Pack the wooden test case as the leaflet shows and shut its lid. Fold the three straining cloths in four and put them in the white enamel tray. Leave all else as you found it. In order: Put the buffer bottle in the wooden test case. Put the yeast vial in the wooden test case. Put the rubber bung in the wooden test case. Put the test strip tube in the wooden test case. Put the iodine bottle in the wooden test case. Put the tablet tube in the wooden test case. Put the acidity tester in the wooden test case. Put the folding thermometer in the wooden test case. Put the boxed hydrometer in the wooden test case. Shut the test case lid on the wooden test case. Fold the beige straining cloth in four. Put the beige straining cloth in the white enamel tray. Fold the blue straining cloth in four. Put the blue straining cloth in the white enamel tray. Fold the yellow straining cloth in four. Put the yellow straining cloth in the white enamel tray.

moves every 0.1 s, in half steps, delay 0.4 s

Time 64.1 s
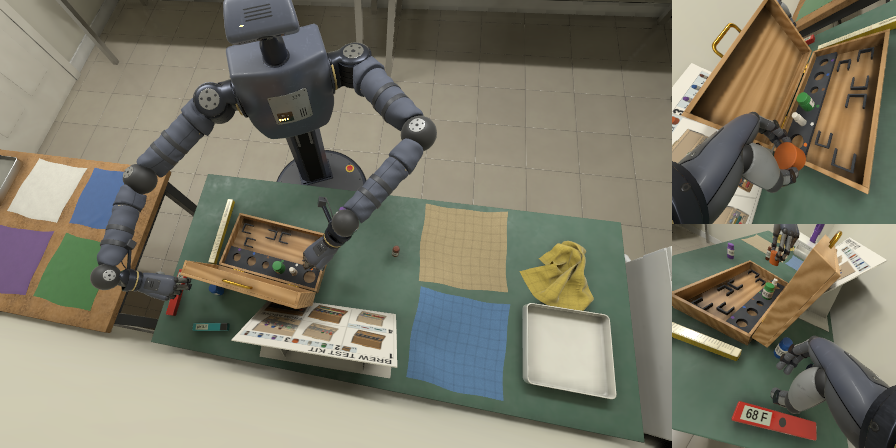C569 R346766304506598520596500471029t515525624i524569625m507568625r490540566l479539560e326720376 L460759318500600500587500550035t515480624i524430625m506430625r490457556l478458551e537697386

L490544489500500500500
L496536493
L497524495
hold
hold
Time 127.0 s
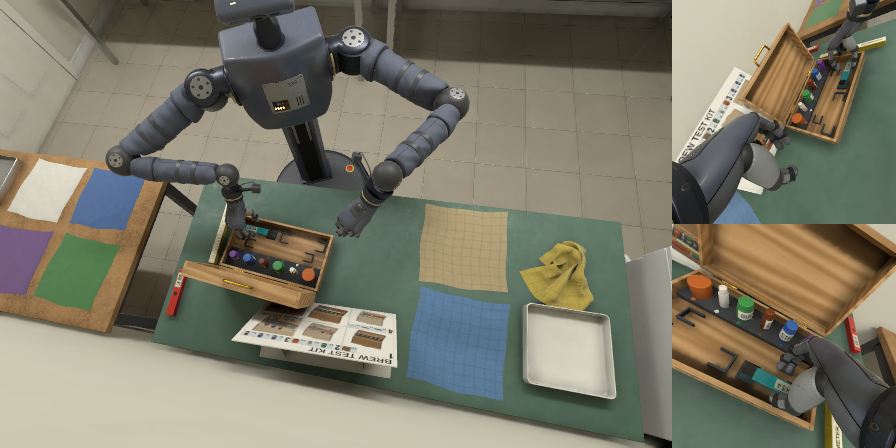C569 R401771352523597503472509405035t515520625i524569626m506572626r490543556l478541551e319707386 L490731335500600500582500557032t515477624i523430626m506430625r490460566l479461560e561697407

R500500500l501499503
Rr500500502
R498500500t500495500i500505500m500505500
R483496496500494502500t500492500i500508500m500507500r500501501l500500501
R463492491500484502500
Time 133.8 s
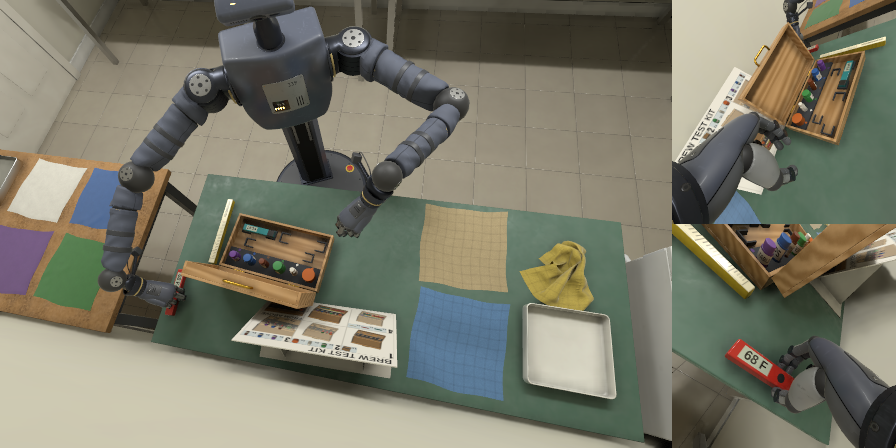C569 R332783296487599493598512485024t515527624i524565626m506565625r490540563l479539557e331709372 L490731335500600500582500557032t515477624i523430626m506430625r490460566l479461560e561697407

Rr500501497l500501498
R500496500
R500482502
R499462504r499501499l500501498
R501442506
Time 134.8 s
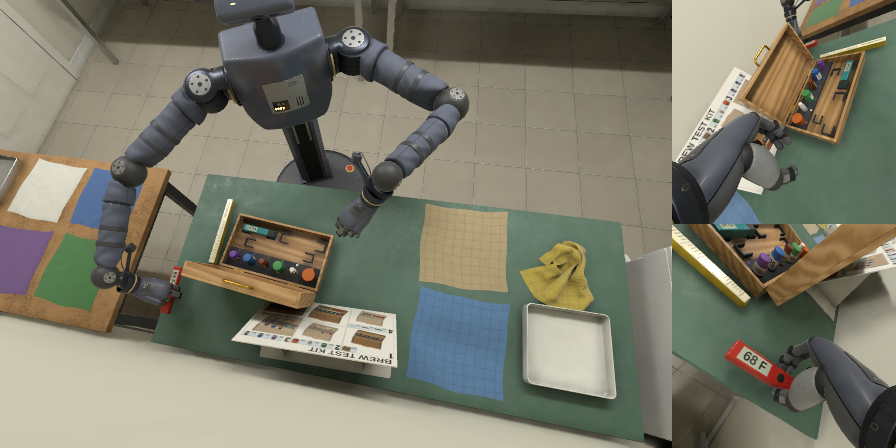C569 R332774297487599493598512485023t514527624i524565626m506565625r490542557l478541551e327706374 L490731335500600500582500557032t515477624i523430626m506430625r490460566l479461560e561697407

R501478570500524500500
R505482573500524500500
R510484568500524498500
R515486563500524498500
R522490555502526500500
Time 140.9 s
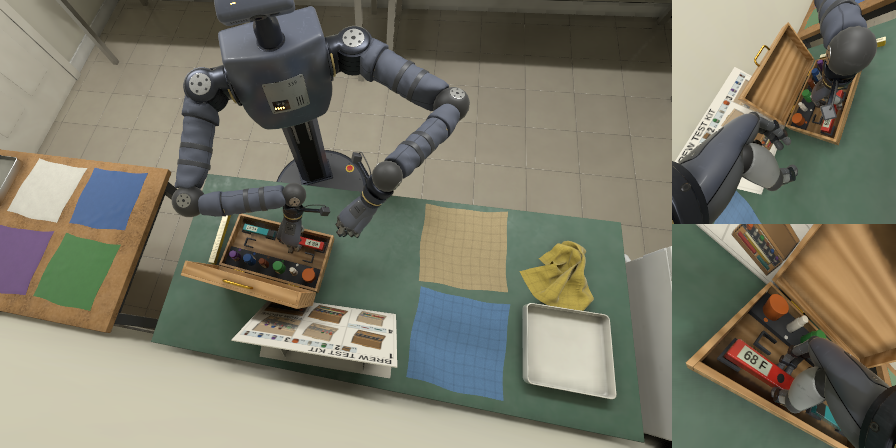C569 R440780341494599514471512405023t515527624i524565625m506565625r490543556l478541551e370719354 L490731335500600500582500557032t515477624i523430626m506430625r490460566l479461560e561697407

hold
hold
Rt501510498i499494499m500496499
Rt500501500i500499500m500499500
Rt500499500i500501500m500501500
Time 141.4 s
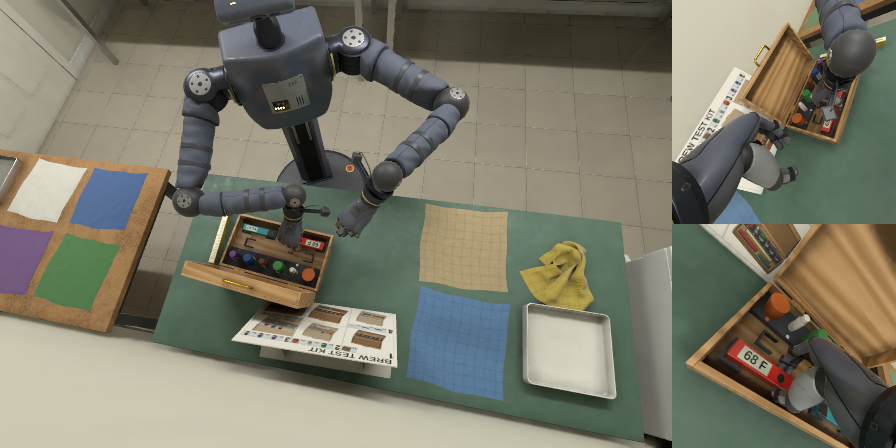C569 R440781341494599514472512405023t515527624i524565625m506565625r490543556l478541551e370719354 L490731335500600500582500557032t515477624i523430626m506430625r490460566l479461560e561697407

Rt500498500i500503500m500503500
Rt500498500i500503500m500503500
hold
Rr500500501l500500501
Ri500501500m500501500r500500503l500499504
Rr500499503l501497504
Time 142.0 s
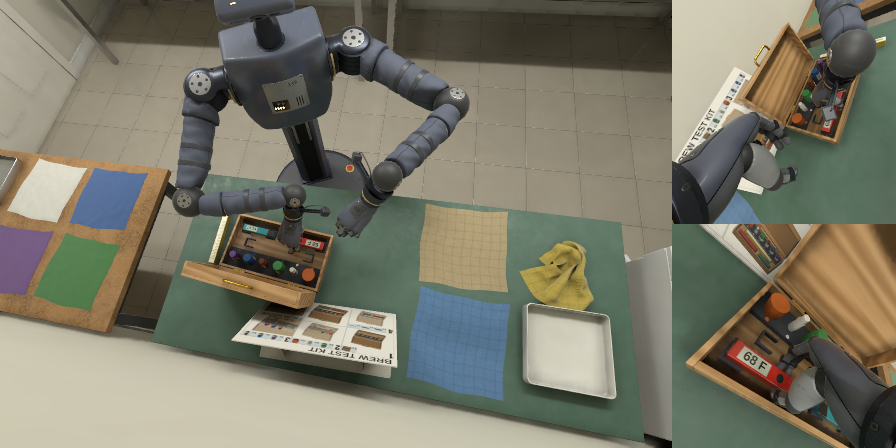C569 R440781341494599514472512405029t515524625i524568626m507568625r490542556l478541551e370719354 L490731335500600500582500557032t515477624i523430626m506430625r490460566l479461560e561697407

Rr500498506l500499504
R500496500l500500503
R499480498r500500504l500500503
R499460498r500500502
R498438500r500500502l501500502e498466489
R496426499e496448484
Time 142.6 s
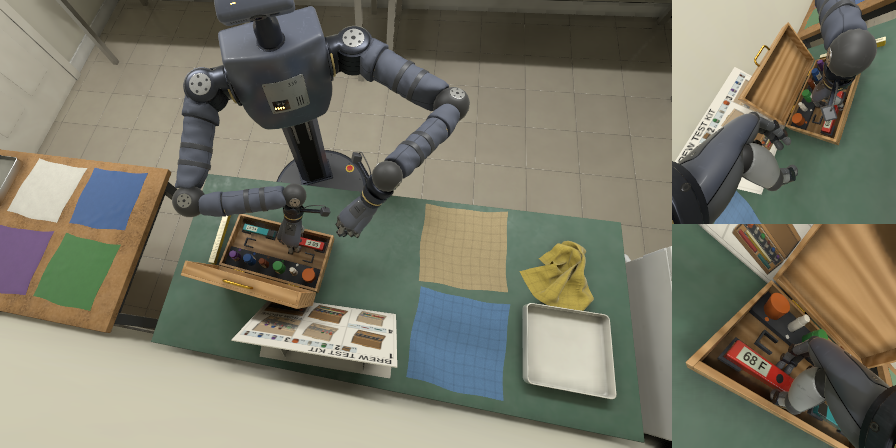C569 R440781341494599514472512405032t515523625i524570626m507570626r490541560l478539555e370719354 L490731335500600500582500557032t515477624i523430626m506430625r490460566l479461560e561697407

R488436499498494500500r500500502e480444489
R477454501499486498500l500500501e461454499
R465474502499476498500
R454490503497470497500
R451496507497468495500
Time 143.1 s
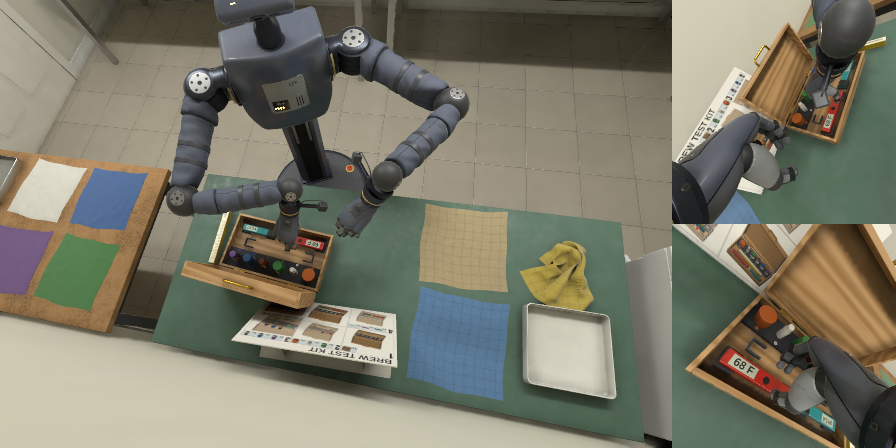C569 R439768340495599513472511405032t515523625i524570626m507570626r490541565l479540559e369712352 L490731335500600500582500557032t515477624i523430626m506430625r490460566l479461560e561697407

R451496507497468495500
R452496505497468497500
R452496505497470497500
R452496505497470495500
R452496505497468495500
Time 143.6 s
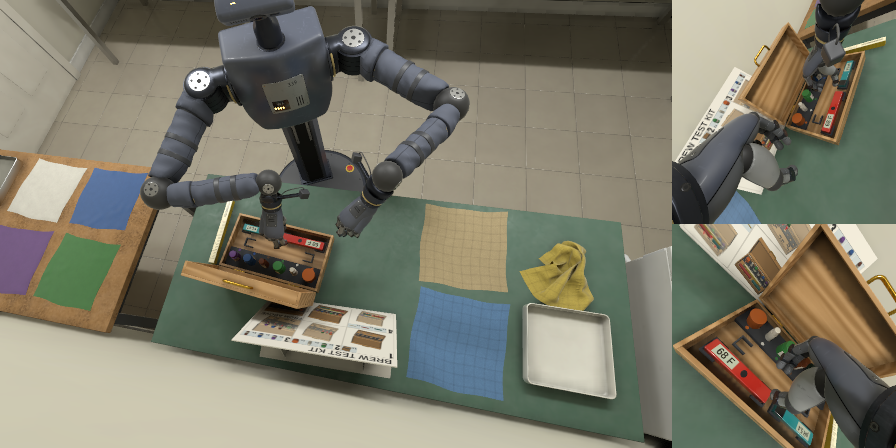C569 R429761341495599510494509401032t515523625i524570626m507570626r490541566l478539560e352704356 L490731335500600500582500557032t515477624i523430626m506430625r490460566l479461560e561697407

R452496505497468495500
R451496507497468495500
R451496507497468495500
R451496507497470497500
R451498507497470497500
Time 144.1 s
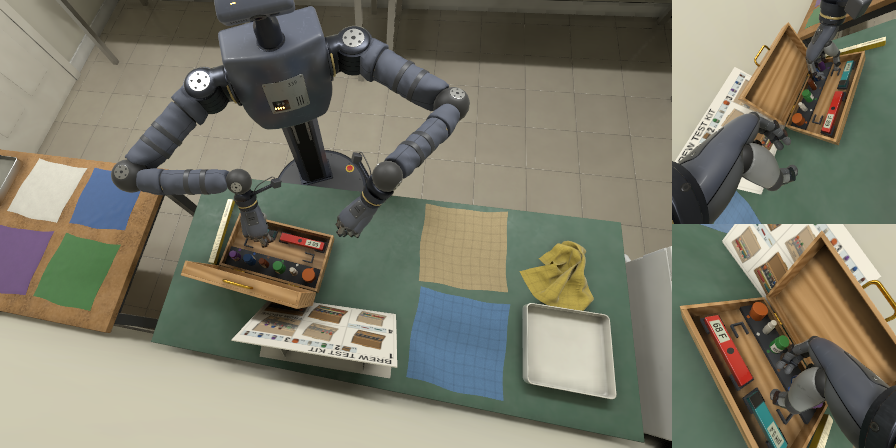C569 R416760342496600505525506403032t515523625i524570626m507570626r490541566l478539560e331700369 L490731335500600500582500557032t515477624i523430626m506430625r490460566l479461560e561697407

R451500507497468495500
R451502508497468495500
R450502510499468498500
R450504510499468498500
R453504509499468498500
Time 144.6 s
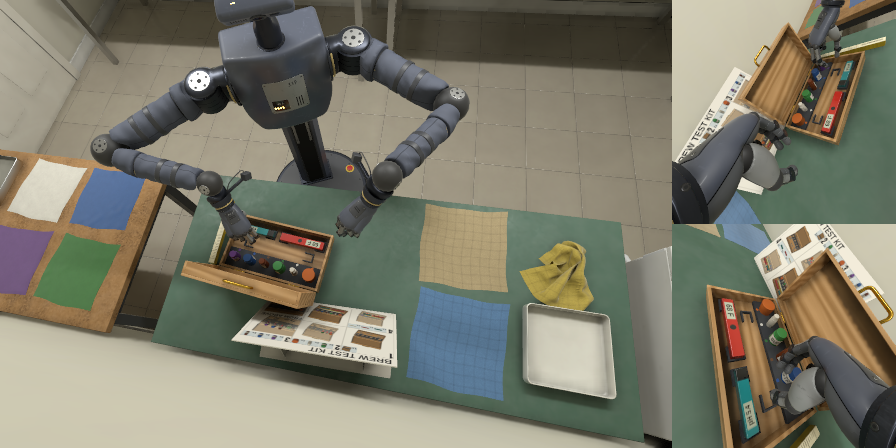C569 R403759344499600501553501415032t515523625i524570626m507570626r490541566l478539560e314696389 L490731335500600500582500557032t515477624i523430626m506430625r490460566l479461560e561697407

R452504511499468498500
R450504510499466498500
R450506510498466500500
R452504511499468498500
R452504513499468498500
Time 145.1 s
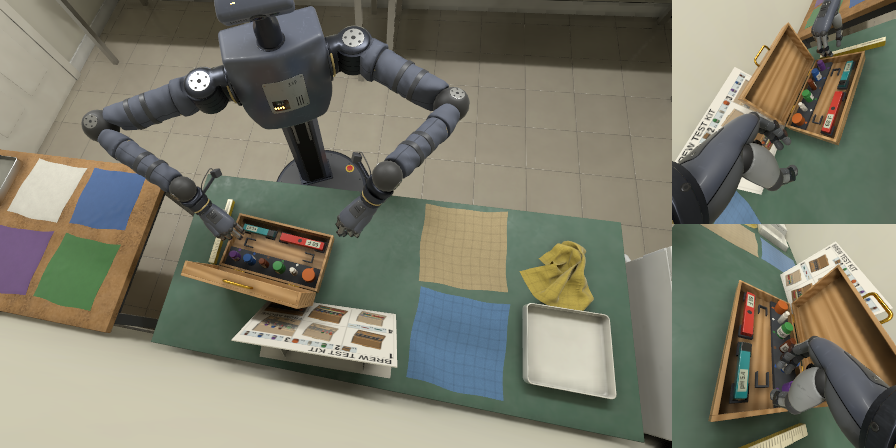C569 R389760346502600499576498435032t515523625i524570626m507570626r490541566l478539560e307692407 L490731335500600500582500557032t515477624i523430626m506430625r490460566l479461560e561697407

R452506513499466498500
R454508511499466498500
R459512508499470498500
R472528505499480498500
R487542503500490500500
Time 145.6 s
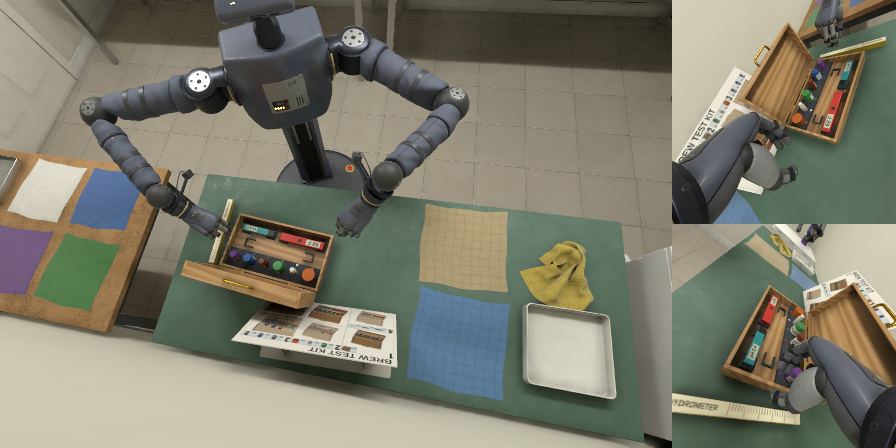C569 R375761349505600499592495460032t515523625i524570626m507570626r490541566l478539560e305690417 L490731335500600500582500557032t515477624i523430626m506430625r490460566l479461560e561697407

R496542501
R500534500
R500520502
hold
hold
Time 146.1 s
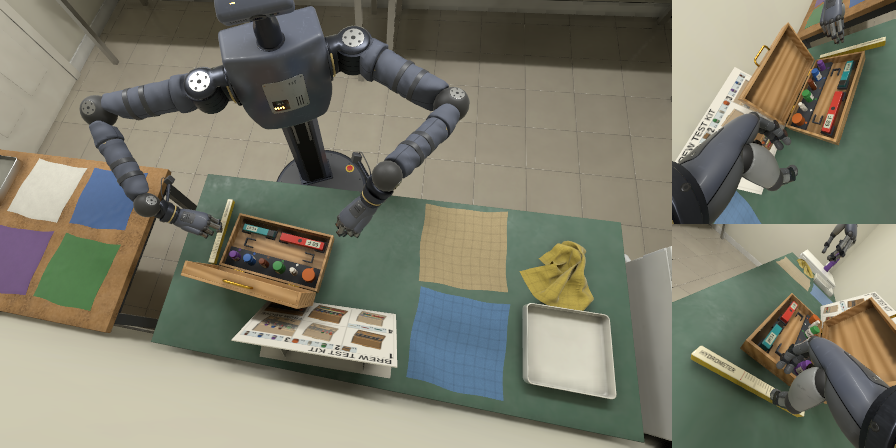C569 R366767351507600499598493482032t515523625i524570626m507570626r490541566l478539560e305690417 L490731335500600500582500557032t515477624i523430626m506430625r490460566l479461560e561697407

hold
R502506500t500497500i500503500m500503500
R502512500498500500500i500504500m500504500
R500518502
R499522504
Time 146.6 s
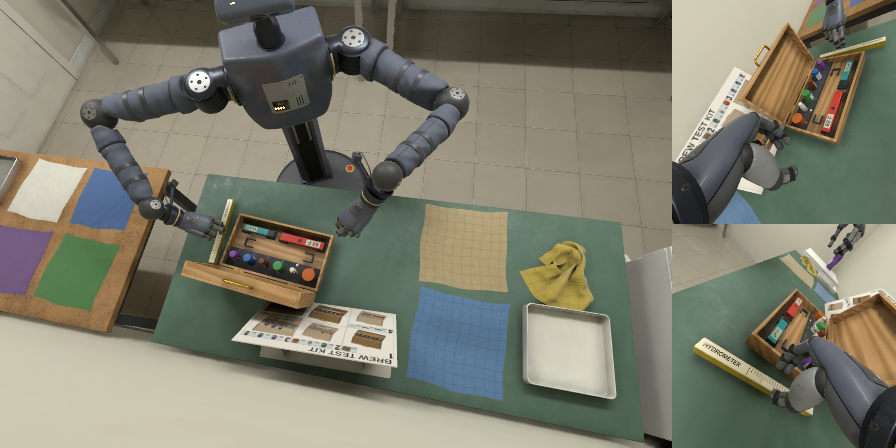C569 R366772351507600499598493482032t515523625i524570626m507570626r490541566l478539560e305690415 L490731335500600500582500557032t515477624i523430626m506430625r490460566l479461560e561697407

R500524502
R500524500
R500526500
R500524500
R500518500
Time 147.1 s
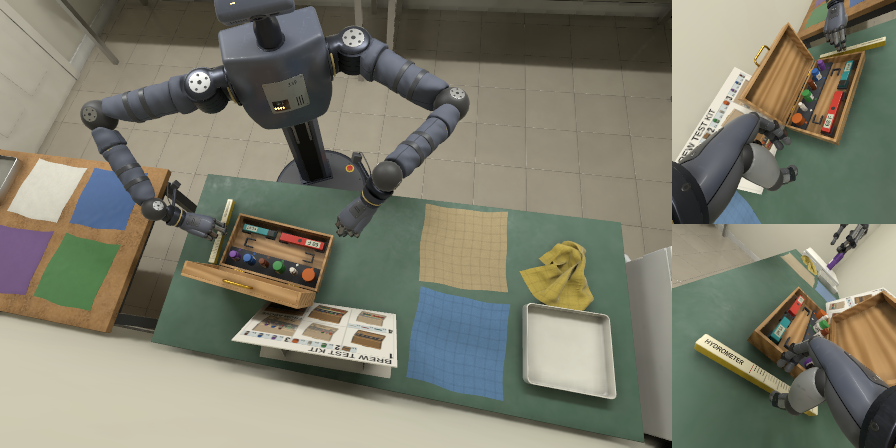C569 R366776352507600498598493482038t514521625i524574626m507574626r490541566l478539560e305691414 L490731335500600500582500557032t515477624i523430626m506430625r490460566l479461560e561697407

R502512500
hold
hold
hold
Rt501507500i499493500m500494500
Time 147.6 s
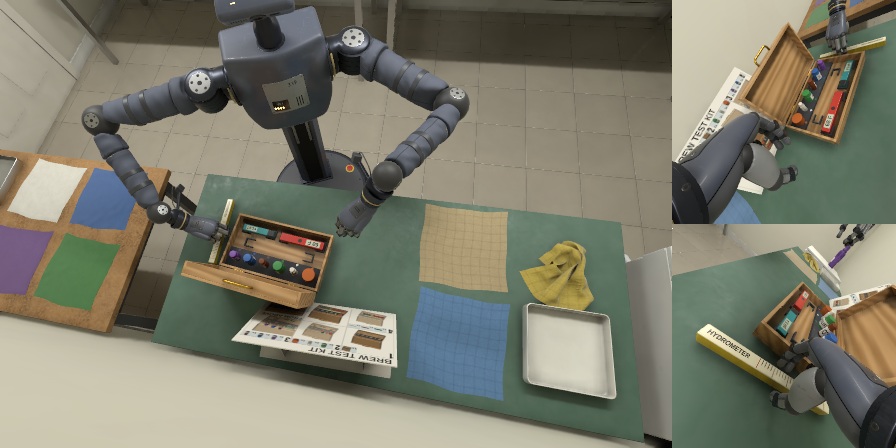C569 R366782352507600498598493482039t514521625i524574626m507574626r490541566l478539560e306692410 L490731335500600500582500557032t515477624i523430626m506430625r490460566l479461560e561697407

hold
Rt500507500i500493500m500494500
Rt500506500i500493500m500494500
Rt500505500i500493500m500494500
Rt500505500i500493500m500494500
Rt500503499i500497499m500499499
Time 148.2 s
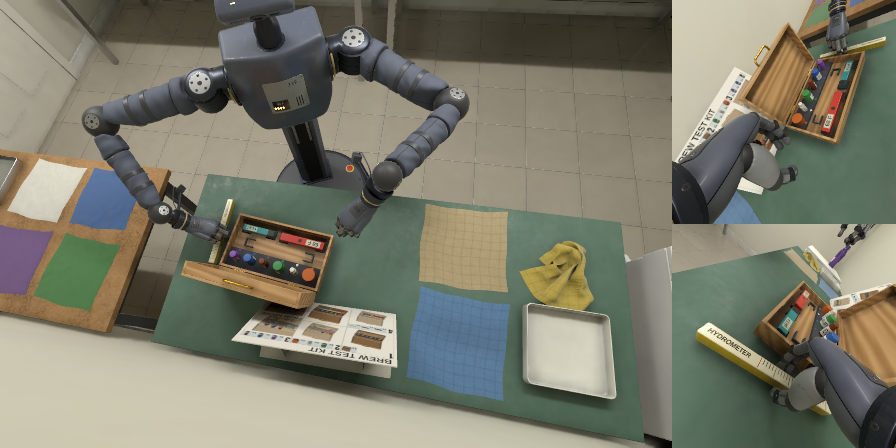C569 R366783352507600498598493482027t515526625i523568626m507568626r490541566l478539560e306692410 L490731335500600500582500557032t515477624i523430626m506430625r490460566l479461560e561697407

Rt501511497i499494498m499496498r500500498l501500499
Rt502519494i498491497m499493497r500500497l501500497
Rt502522492i498489496m499491496r500500497
Rr500500497l501500497
Rt502521493i498487496m500490496r500500497
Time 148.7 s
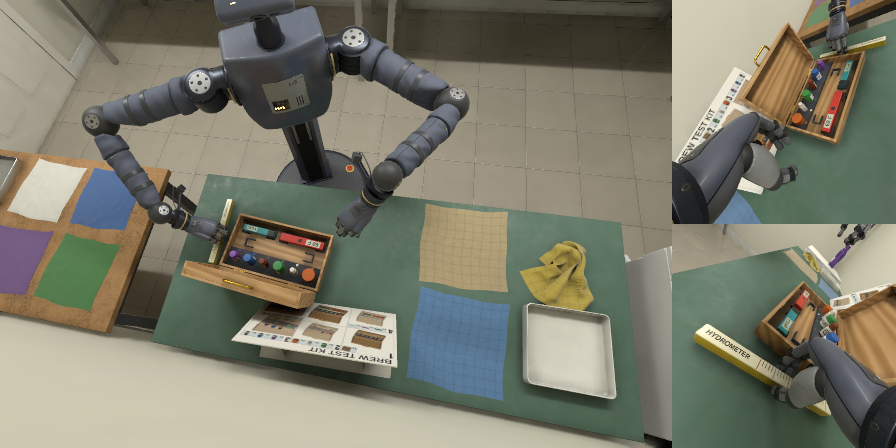C569 R366783352507600498598493482019t515529625i524562626m507563626r490541566l478539560e306692410 L490731335500600500582500557032t515477624i523430626m506430625r490460566l479461560e561697407

Rr500500497l500500498
Ri498488496r500500497l500500498
hold
Rr500501497l500501498
hold
R500490500
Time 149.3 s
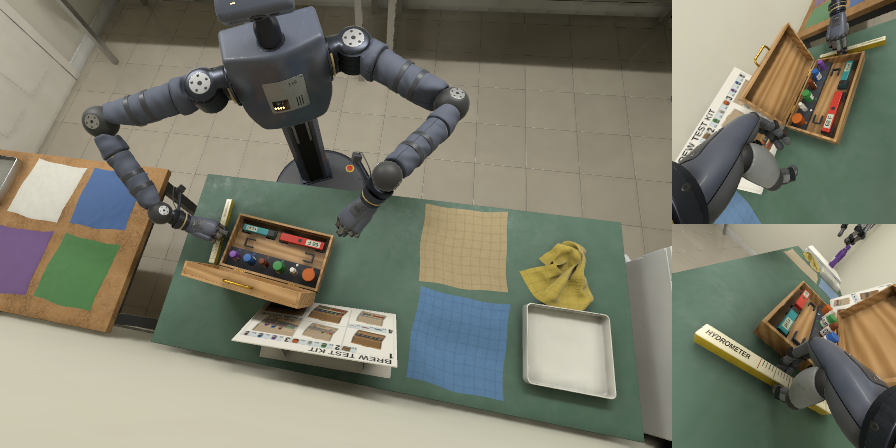C569 R366783352507600498598493482017t515531624i524562626m507563625r490540561l479540555e306692410 L490731335500600500582500557032t515477624i523430626m506430625r490460566l479461560e561697407

R500474500r500501498l500501498
R500454502
R500438500
R502432500t503522493r499502499e492494533
R504434501e493498529
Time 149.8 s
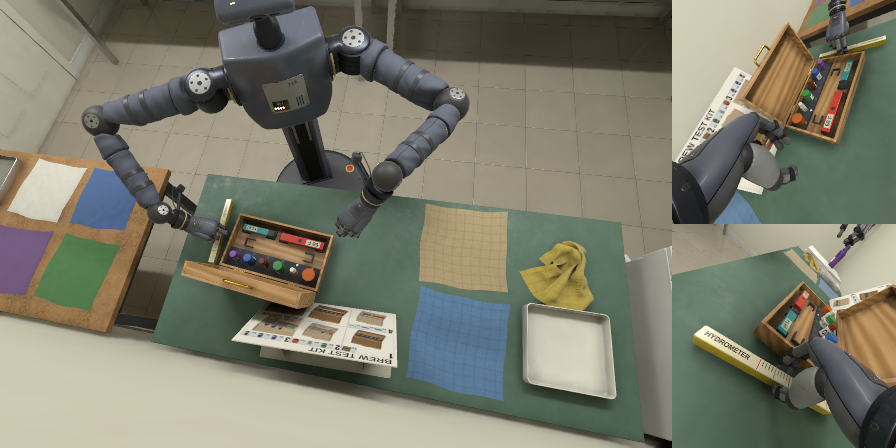C569 R366782352507600498598493482017t515531624i524562626m507563625r490541557l479541552e306692410 L490731335500600500582500557032t515477624i523430626m506430625r490460566l479461560e561697407

R508444500500506500500e495500521
R513458499500514500500
R519474498500520500500
R525486498500526500500
R529492499502528500500
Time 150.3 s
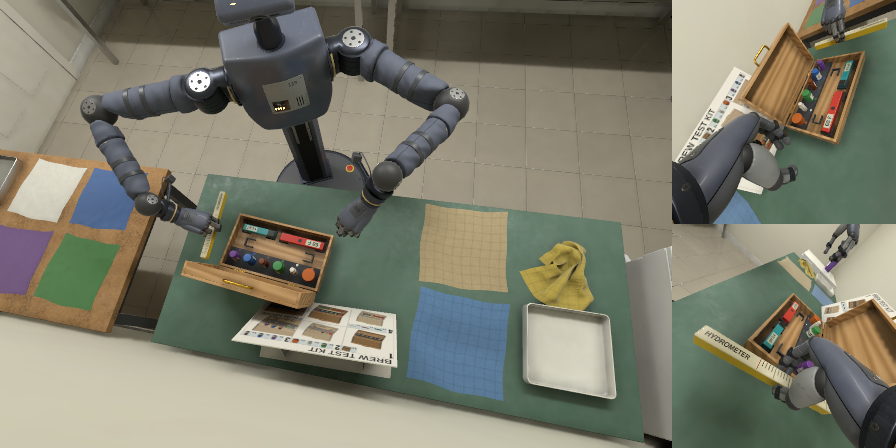C569 R367765352507600498598493481017t515531625i524562626m507563625r490543556l478542551e304690418 L490731335500600500582500557032t515477624i523430626m506430625r490460566l479461560e561697407

R529494499500528500500
R530494497500528500500
R529496499500528500500
R529494499500528500500
R529494499500528498500
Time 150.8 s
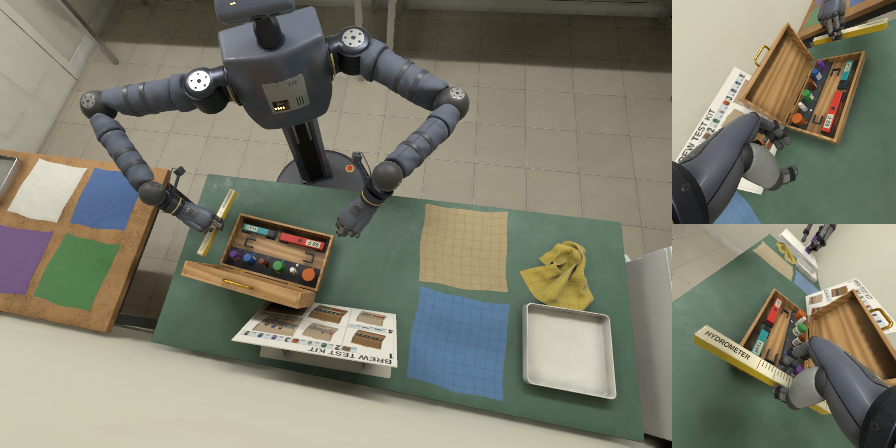C569 R373759351506600497591493460017t515531625i524562626m507563625r490543556l478542551e304689422 L490731335500600500582500557032t515477624i523430626m506430625r490460566l479461560e561697407

R529494499500528498500
R529496499500528500500
R529496499500528500500
R530494497500528500500
R530494495500528500500
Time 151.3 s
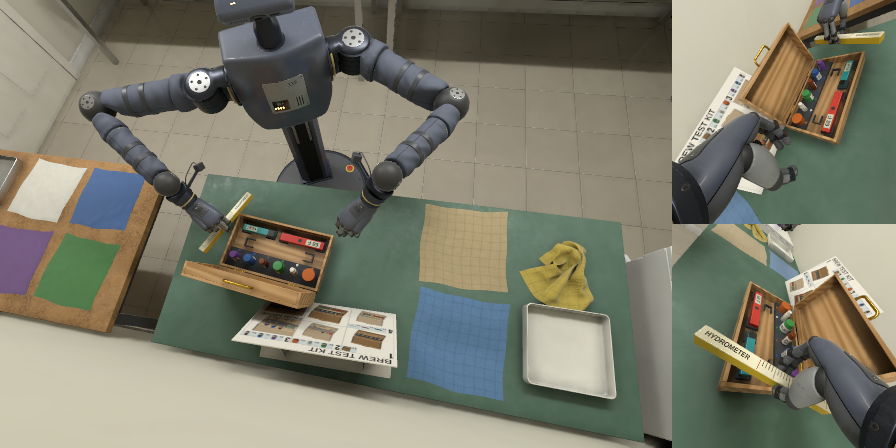C569 R381758351505600496578493437017t515531625i524562626m507563625r490543556l478542551e304688420 L490731335500600500582500557032t515477624i523430626m506430625r490460566l479461560e561697407

R530496495500528500500
R531498493500530500500
R531500491500530500500
R530500489500528500500
R530502489500528500500
